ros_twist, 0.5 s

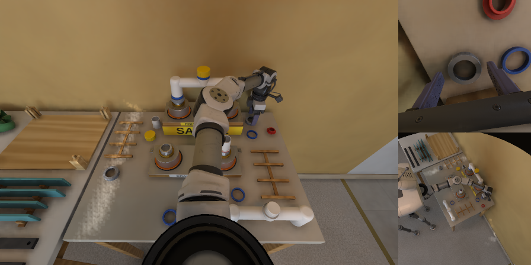R 893 -183 832, -1 1 -100, -100 -6 1, 74. Base. Camera 248 9 1420, 66 8 -75, 11 -99 0

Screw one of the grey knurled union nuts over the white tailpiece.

twist: {linear: {x: 0.000, y: 0.000, z: -0.026}, angular: {x: 0.00, y: 0.00, z: 0.00}}
gripper: {position: 0.074}
cmd_vel: {linear: {x: 0.000, y: 0.000}, angular: {z: 0.000}}
